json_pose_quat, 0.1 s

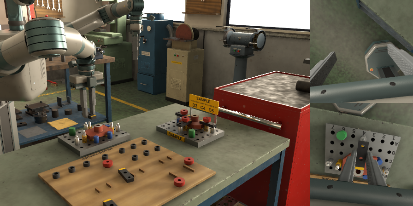R 396 -198 108, 0 0 -100, 70 71 0, 23. L 555 261 273, 0 0 -100, 0 -100 0, 128. Base. Camera 684 -1390 540, -2 95 -31, 100 2 1
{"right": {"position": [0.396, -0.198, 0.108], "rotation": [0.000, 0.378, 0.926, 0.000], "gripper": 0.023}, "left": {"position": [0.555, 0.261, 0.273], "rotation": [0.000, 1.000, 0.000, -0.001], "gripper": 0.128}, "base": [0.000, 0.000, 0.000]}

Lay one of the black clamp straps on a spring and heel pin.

{"right": {"position": [0.393, -0.193, 0.096], "rotation": [-0.004, 0.389, 0.921, 0.000], "gripper": 0.014}, "left": {"position": [0.556, 0.260, 0.273]}}
